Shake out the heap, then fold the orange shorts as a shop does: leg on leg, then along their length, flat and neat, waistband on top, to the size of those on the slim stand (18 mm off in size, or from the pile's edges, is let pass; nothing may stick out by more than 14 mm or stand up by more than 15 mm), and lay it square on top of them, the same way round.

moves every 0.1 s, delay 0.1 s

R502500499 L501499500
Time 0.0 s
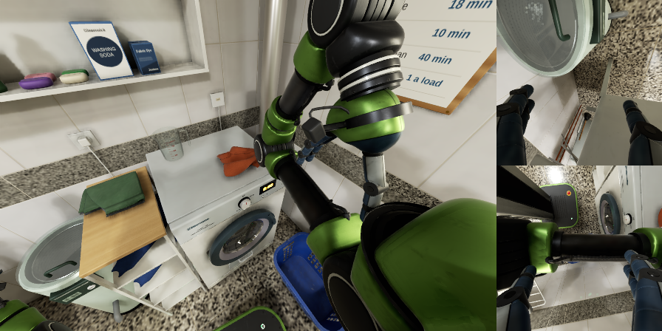C542 R536554299500600500459500591126t500426646i512574647m488574647e518575351 L292665273455588517532533411126t500575645i512426647m488426647e386637244 E477542

E510502
E535508
E568515
L501498499 E593520
E599521
R501500499 E581517
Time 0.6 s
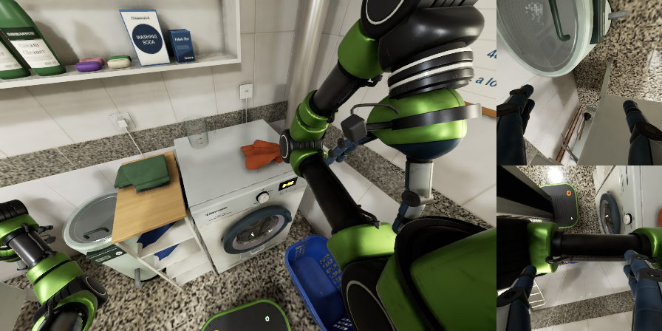C545 R553553287500600500485500599126t500427646i512574647m488574647e549574342 L311663326461588528508533406126t500575645i512426647m488426647e394635273 E492545

E550511
hold
hold
hold
hold
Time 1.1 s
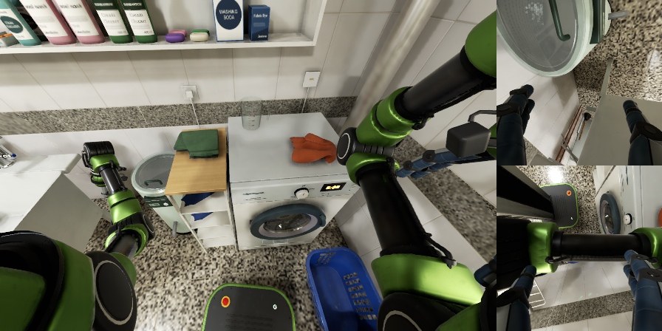C548 R565552275500600500507500600126t500426646i512574647m488574647e573573329 L338662366468588536487533407126t500575645i512426647m488426647e407634296 E505548

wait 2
R501499498
R501496498e500498500 L501495499e500496501
R501491498e500493500 L501491499e500491501
R501485499e500487500 L501484499e500485501
R501479498e500481500 L501478499e500479501
R501473499e500475500 L501472499e500474501
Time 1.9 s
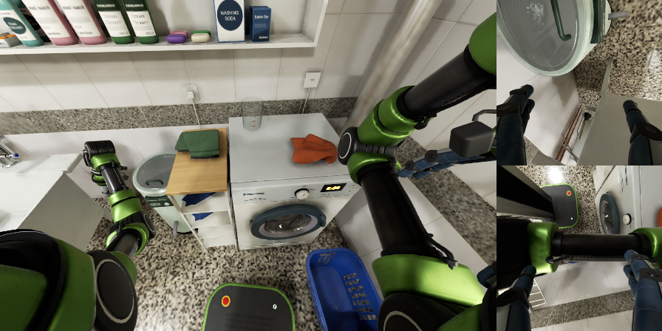C548 R565551274500600500507500600126t500426646i512574647m488574647e573572329 L338662366468588536487533407126t500575645i512426647m488426647e407634296 E505548

R501500499e499502499 L501499499e501491499
Re499511500 Le500506501
R501514499
hold
hold
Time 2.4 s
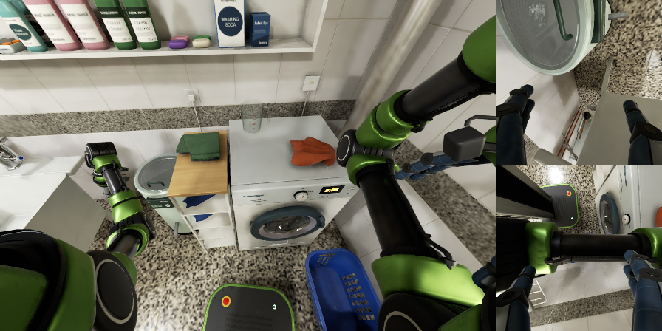C548 R565552275500600500507500600126t500425646i512574647m488574647e573573329 L338663366468588536487533407126t500575645i512426647m488426647e407635296 E505548

R501499498499500500500
R503493503493500502500
R504486510486500503500
R505481517481500504500
R505480521478500505500
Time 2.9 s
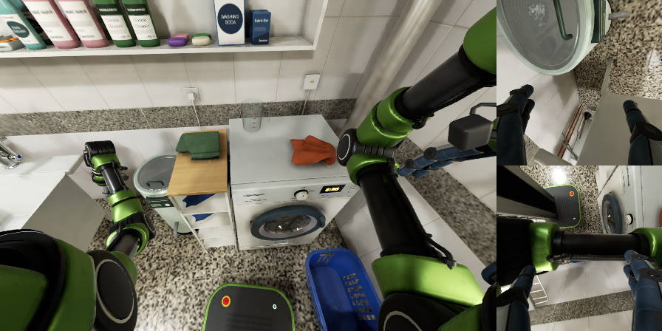C548 R565549276499600492507508599126t500425646i512574647m488574647e574575329 L338663366468588536487533407126t500575645i512426647m488426647e407634297 E505548

R506480523477500505500
R506481524477500505500
R507483526477500505500
R506485527477500505500
R500488521477500507500
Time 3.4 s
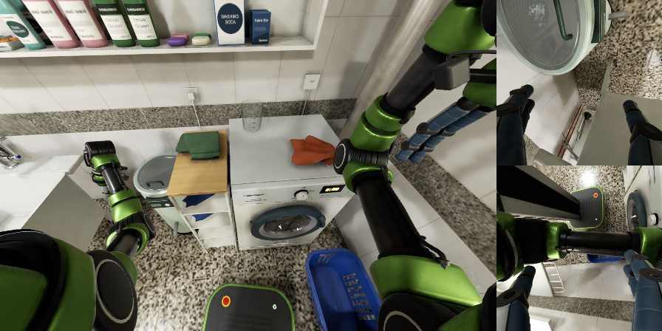C548 R567542285493592462506538592126t500425646i512574647m488574647e573583327 L338663366468588536487533407126t500575645i512426647m488426647e407634296 E505548

R493490512477501509500
R487491506477502511500
R485491503477502512500
R484490505477503513500
R484490507477504513500
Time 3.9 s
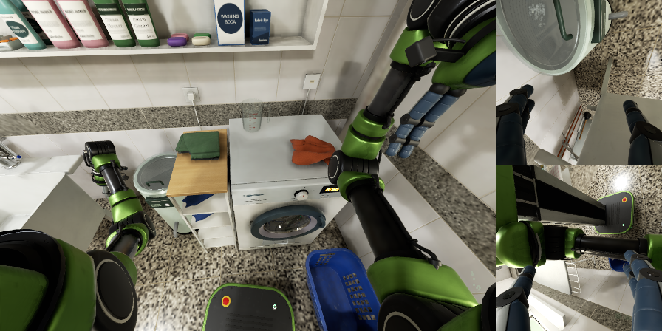C548 R563537289482575436500565576126t500425646i512574647m488574647e571593325 L338663366468588536487533407126t500575645i512426647m488426647e407634296 E505548

R483489510477505513500
R483489512477505513500
R483489514477506512500
R484489516478506512500
R484490519478507512500
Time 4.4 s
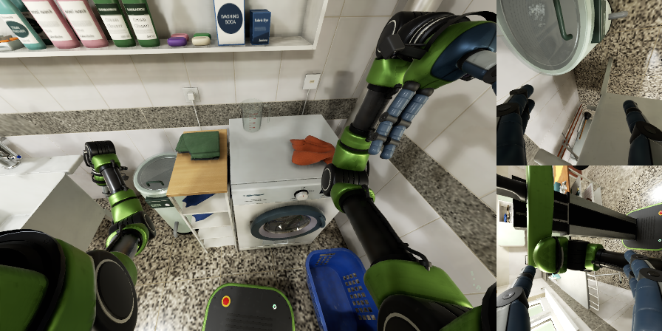C548 R556532293467548419492585553126t500425646i512574647m488574647e569604322 L338663366468588536487533407126t500575645i512426647m488426647e407634296 E505548

R484490522478507512500
R484491525477508512500
R484492527477509511500
R485494530477510510500
R485495531478510510500
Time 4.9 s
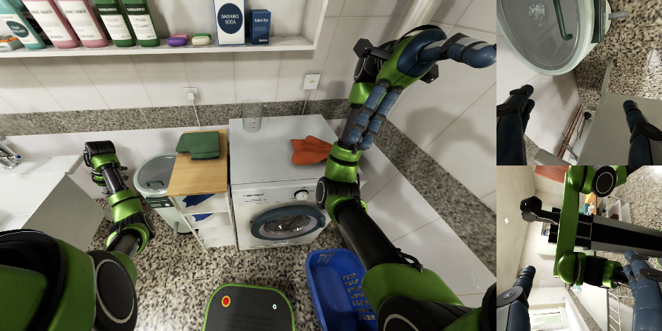C548 R549528302454516413482595527126t500425646i512574647m488574647e566614317 L338663366468588536487533407126t500575645i512426647m488426647e407634296 E505548

R486494528480510510500
R486492524482510510500
R486490521484510509500
R486490520485510509500
R487490521485510508500
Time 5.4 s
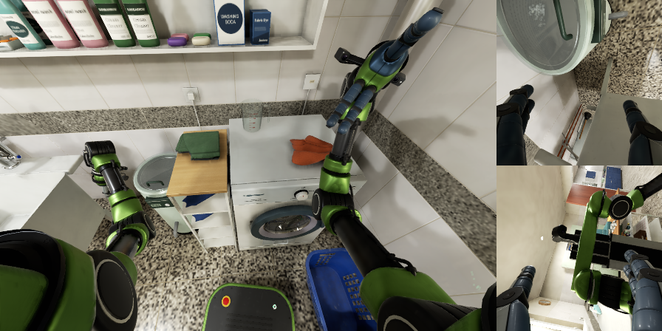C548 R542524313443488419472596505126t500425646i512574647m488574647e564621312 L338663366468588536487533407126t500575645i512426647m488426647e407634296 E505548

R487491522485511508500
R488493524485511508500
R488494525485512508500
R489495526485512507500
R489496526485512507500
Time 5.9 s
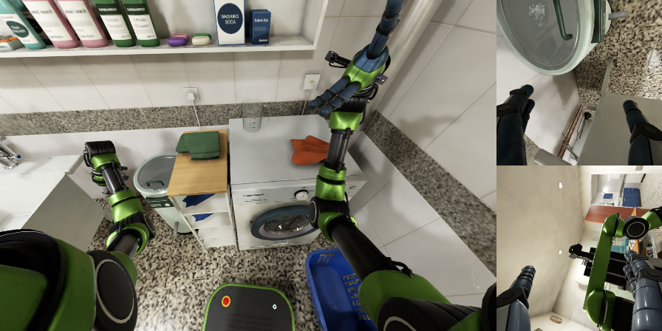C548 R537521322434466432462592491126t500425646i512574647m488574647e562626308 L338663366468588536487533407126t500575645i512426647m488426647e407634296 E505548

R490498527485513506500
R491500528485513506500
R492501529485513506500
R492503530485513505500
R492504531485513505500
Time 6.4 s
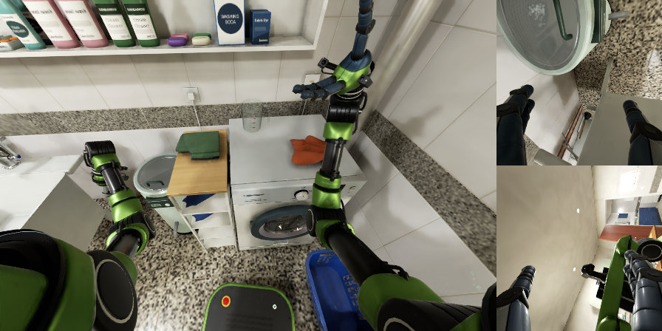C548 R532520334428449452453586480126t500425646i512574647m488574647e560632303 L338663366468588536487533407126t500575645i512426647m488426647e407634296 E505548

R493506532485514504500
R494508532485514504500
R495510532485514503500
R496512532485514503500
R497514532485514503500
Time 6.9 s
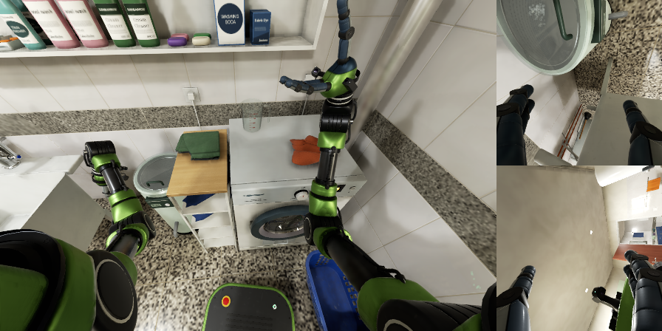C548 R529522347425438477444578473126t500425646i512574647m488574647e559636299 L338663366468588536487533407126t500575645i512426647m488426647e407634296 E505548

R497516532485514502500
R498517531485514502500
R499519531485514501500
R500519529486514501500
R500515521490510500500
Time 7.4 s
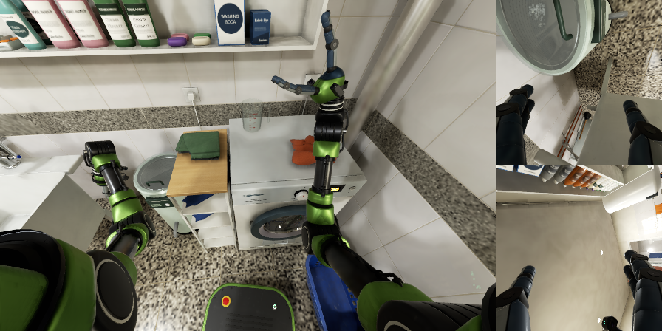C548 R528529361424435503437571469126t500425646i512574647m488574647e557641293 L338663366468588536487533407126t500575645i512426647m488426647e407634296 E505548

R501509512494506500500
hold
hold
hold
hold
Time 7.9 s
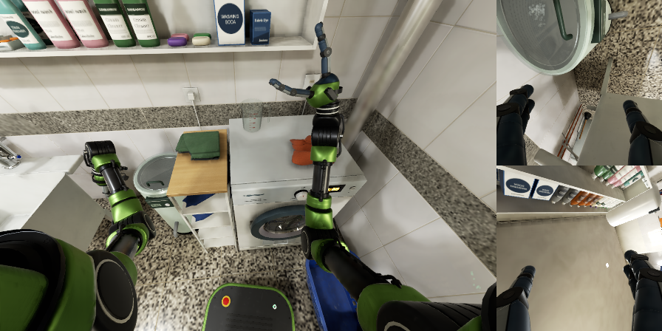C548 R528532366425435514435569468126t500425646i512574647m488574647e557642292 L338663366468588536487533407126t500575645i512426647m488426647e407634296 E505548

hold
hold
R501499498
R502498497
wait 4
R501498498 L501497499
R501495498 L501494499
R501490498e500491501 L500489499e499490501
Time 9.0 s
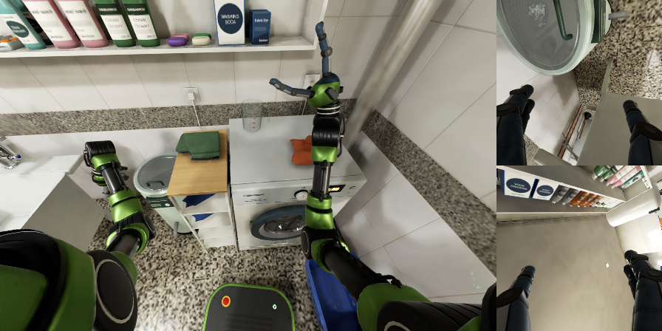C548 R528532365425435514435569468126t500425646i512574647m488574647e557642292 L338662366468588536487533407126t500575645i512426647m488426647e407634296 E505548

R501483498e500484500 L500482499e500483501
R501477498e500476500 L500476499e500475501
R501471498e500472501 L501470499e500471501
R502465499e500468504 L501465499e499469502
R502464499e500468504 L501464499e499468502
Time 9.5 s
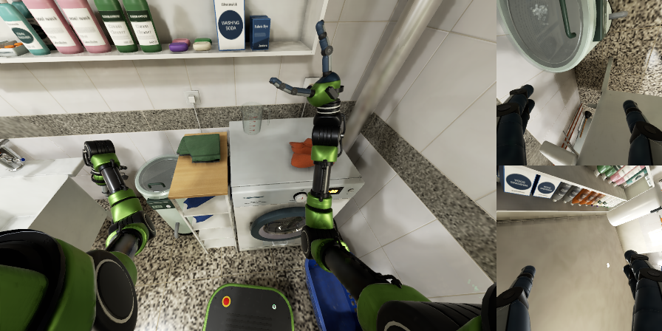C548 R528531365425435514435569468126t500425646i512574647m488574647e557641292 L338662366468588536487533407126t500575645i512426647m488426647e407634296 E505548

R502466499e500468503 L501465499e499469502
R501469498e500470501 L501468499e500470501
R501469498e500470501 L501469499e500470501
R501471498e500471500 L501470499e500470501
R501470499e500470500 L501470499e500470501
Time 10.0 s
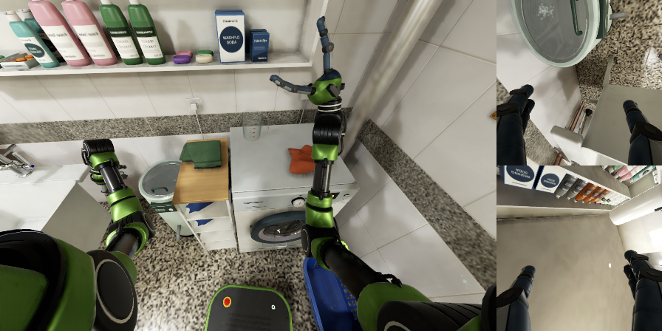C548 R528529365425435514435569468126t500425646i512574647m488574647e557640293 L338660366468588536487533407126t500575645i512426647m488426647e407633297 E505548

R501470499e500470500 L501469499e500469501
R501470499e500470500 L501470499e500469501
R501470498e500470500 L501469499e500469501
R502469498e500470500 L501469498e500469501
R502469498e500469501 L501468498e500469501
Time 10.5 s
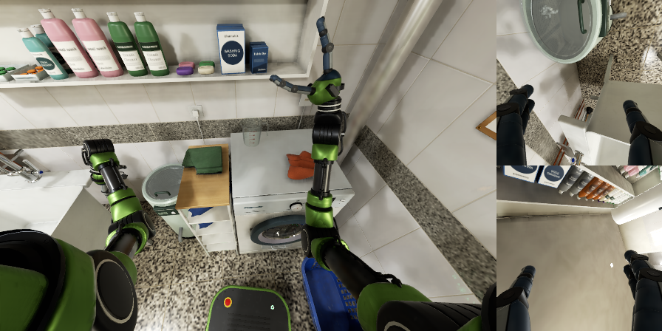C548 R528530365425435514435569468126t500425646i512574647m488574647e557640293 L338660366468588536487533407126t500575645i512426647m488426647e407633297 E505548

R502469498e500469501 L501468498e500469501
R501470498e500470500 L501469499e500469501
R501469498e500470501 L501469499e500469501
R501471499e500470500 L501470499e500469501
R501470499e500470500 L501469499e500469501
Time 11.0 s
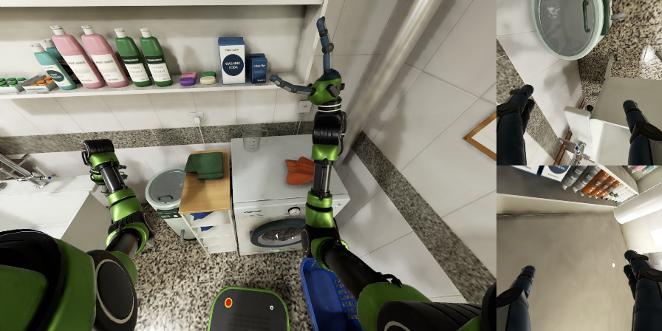C548 R528530365425435514435569468126t500425646i512574647m488574647e557640293 L338660366468588536487533407126t500575645i512426647m488426647e407633297 E505548

R502470499e500470500 L501469499e500469501
R502469498e500470501 L501469499e500469501
R502471498e500471500 L501471499e500470501
R501476498e500473497 L501475499e501471500
R501483498e500479497 L501482499e501477500
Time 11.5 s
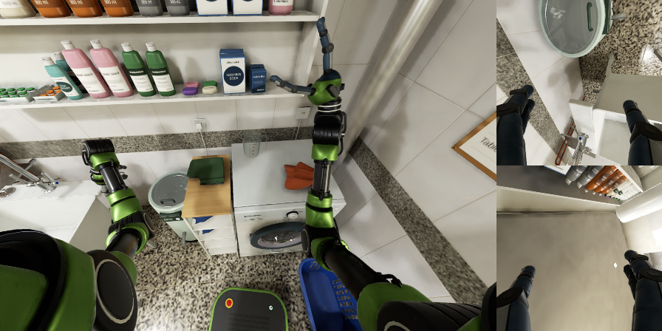C548 R528530365425435514435569468126t500425646i512574647m488574647e557640292 L338661366468588536487533407126t500575645i512426647m488426647e407633296 E505548

R501490498 L501489499
hold
hold
hold
hold
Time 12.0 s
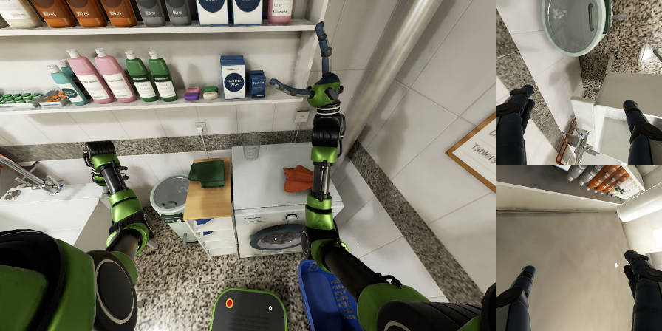C548 R528532365425435514435569468126t500425646i512574647m488574647e557642292 L338662366468588536487533407126t500575645i512426647m488426647e407634296 E505548

R502498498
R504497499500500501500
R507496500499499503500
R510495501498499505500
R514494502497498506500
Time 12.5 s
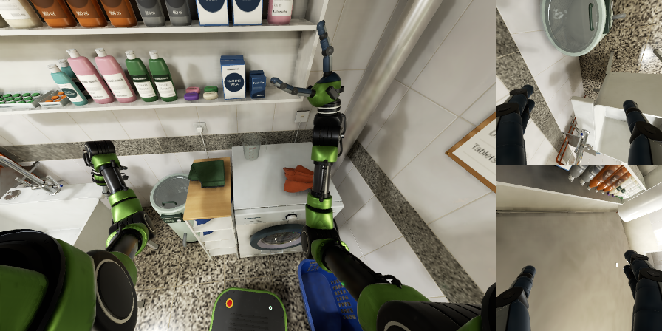C548 R529531366426434514434567467126t500425646i512574647m488574647e557642292 L338662366468588536487533407126t500575645i512426647m488426647e407634296 E505548

R518493503495497508500
R521492505494496509500
R524492506493495511500
R526492508492494512500
R528493510490493513500
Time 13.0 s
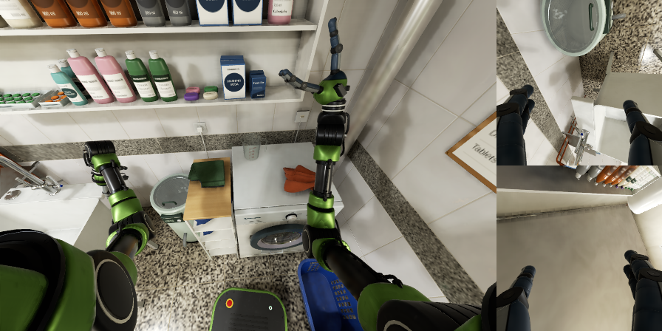C548 R536528368433428515429558460126t500425646i512574647m488574647e558641292 L338662366468588536487533407126t500575645i512426647m488426647e407634296 E505548

R529494512489492514500
R530495513488491514500
R529497514487489514500
R527498515485487513500
R524500515485484513500
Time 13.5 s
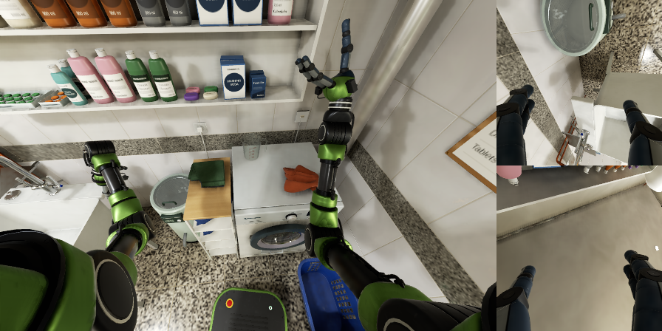C548 R547526374445419520427535442126t500425646i512574647m488574647e560640293 L338662366468588536487533407126t500575645i512426647m488426647e407634296 E505548

R521501515484482512500
R517503513484480510500
R512504511485478508500
R506504506486475506500
R500503500488472505500
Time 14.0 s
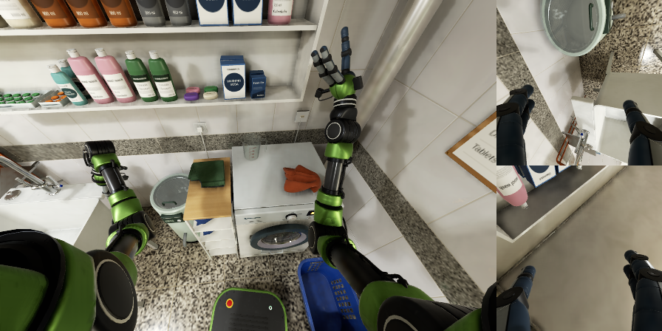C548 R553527380450417524440514421126t500425646i512574647m488574647e563640294 L338662366468588536487533407126t500575645i512426647m488426647e407634296 E505548

R496502493489470503500
R491501486492468501500
R484503479493467497500
R467520480492469486500
R445554496487479469500
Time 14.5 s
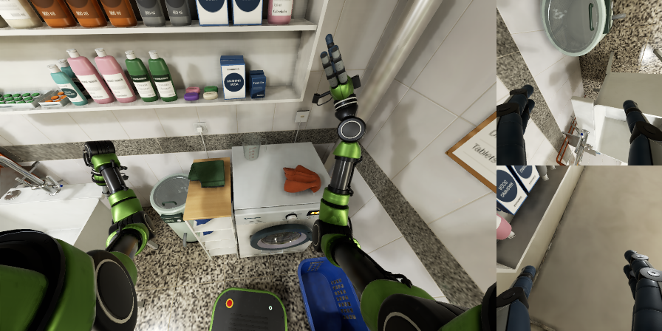C548 R548530376442419512480500402126t500425646i512574647m488574647e566639295 L338662366468588536487533407126t500575645i512426647m488426647e407634296 E505548

R431593518482492453500
R432623534477503444500
R445641539474509440500
R464648534472510441500
R483649524470510442500
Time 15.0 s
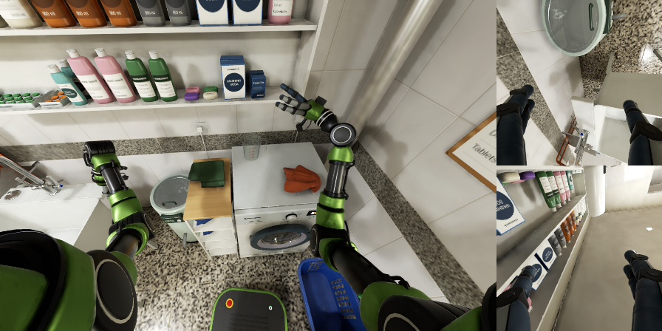C548 R523574386406477527476486404126t500425646i512574647m488574647e563642291 L338662366468588536487533407126t500575645i512426647m488426647e407634296 E505548

R500645511468510445500 L501498498
R514634500468510449500
R525620491468511454500
R533601486470513459500
R538584483472515463500
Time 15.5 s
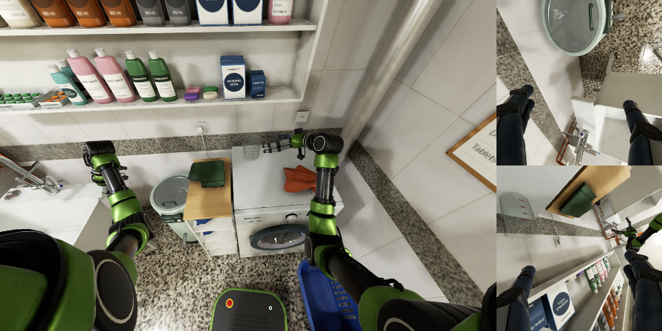C548 R527626388420550533450473418126t500425646i512574647m488574647e559645286 L338662366468588536487533407126t500575645i512426647m488426647e407634296 E505548

R542567482475517467500
R543554480477518470500
R542543479480519472500
R540534477482519474500
R537527476484518476500
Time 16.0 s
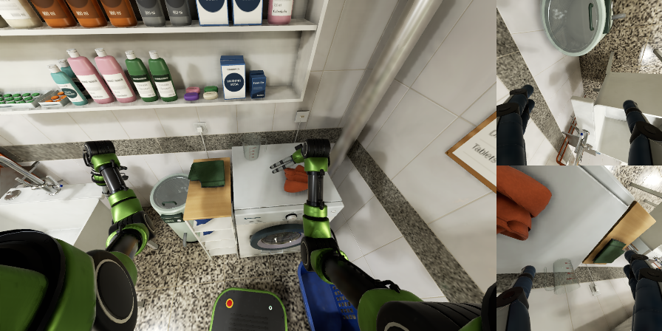C548 R542648382451583527425476439126t500425646i512574647m488574647e556646285 L338662366468588536487533407126t500575645i512426647m488426647e407634296 E505548

R535521476486517479500
R531516476487516481500
R528511477489516483500
R524508478490514485500
R521505480492513487500
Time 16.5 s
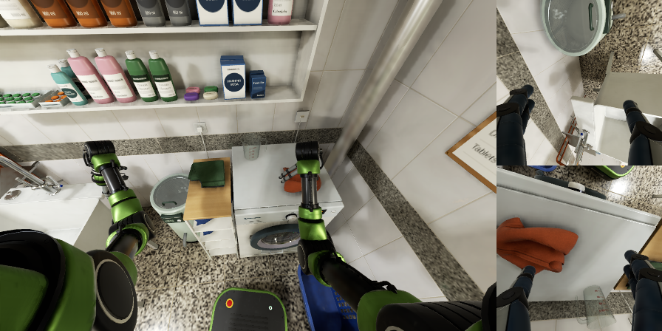C548 R556657372483597518408491463126t500425646i512574647m488574647e553647283 L338662366468588536487533407126t500575645i512426647m488426647e407634296 E505548

R517503482493511489500
R514502485494509491500
R511501487495508492500
R509501490497506494500
R506500493498504496500
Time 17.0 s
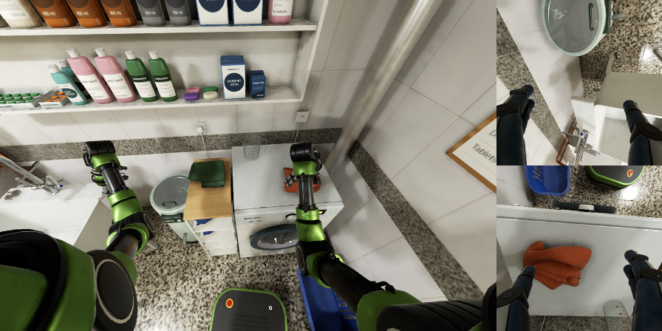C548 R562658367497599511403500475126t500425646i512574647m488574647e552648282 L338662366468588536487533407126t500575645i512426647m488426647e407634296 E505548

hold
hold
hold
hold
L513499500498507501500
L526498500496514502500
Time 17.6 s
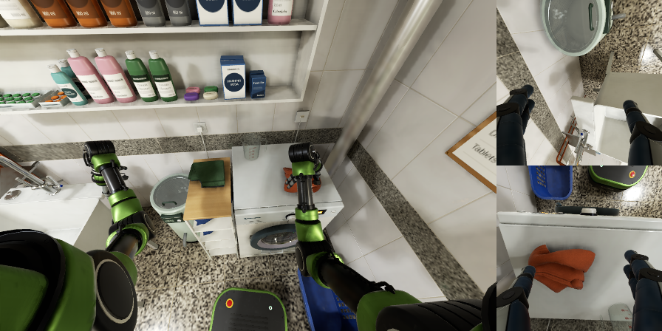C548 R563658366499599510403502476126t500425646i512574647m488574647e552648282 L338662366468588536487533407126t500575645i512426647m488426647e407634296 E505548

L538497501495520502500
L543496500494522503500
L544495500493523502500
L545495500493523502500
L545494500493523502500
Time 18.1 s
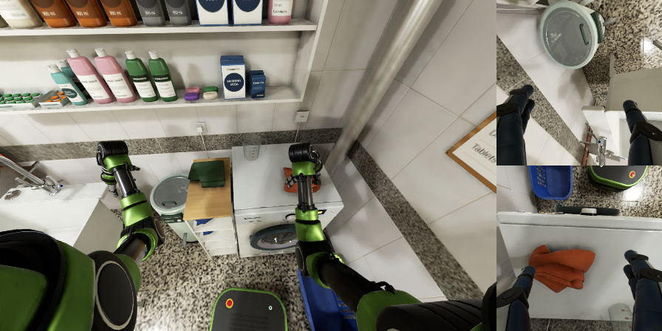C548 R563658366499599510403502476126t500425646i512574647m488574647e552648282 L354661367476590537459525412126t500575645i512426647m488426647e415640294 E505548

L546494500493523502500
L546494500493523502500
L545494500493523502500
L545494500492523502500
L545494500493523502500
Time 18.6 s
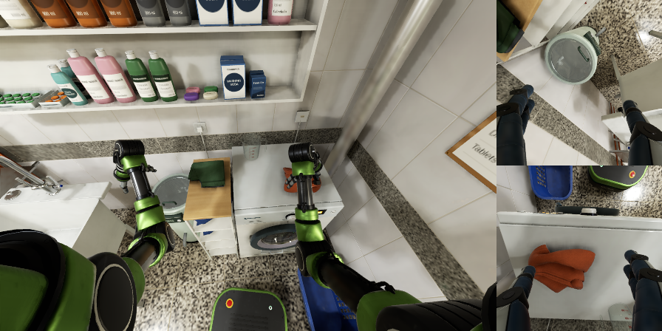C548 R563658366499599510403502476126t500425646i512574647m488574647e552648282 L371659368485593534434516427126t500575645i512426647m488426647e424644292 E505548

L545495500493523502500
L545495500493523502500
L545495500493523502500
L545495500493523502500
L545495500493523502500
